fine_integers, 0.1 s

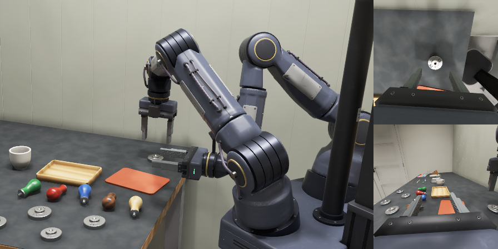R 388 207 114, 83 56 -2, 56 -83 2, 70. L 581 59 82, -1 0 -100, -86 -51 0, 70. Camera -639 1107 684, 68 -66 -33, -68 -73 7
38821,20736,11357,-19031,-6101,-18771,7000,58119,5864,8215,27308,-15515,-134,7000

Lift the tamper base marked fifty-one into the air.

38722,21010,11336,-18782,-5815,-18838,7000,58253,5565,8062,27244,-15609,-69,7000
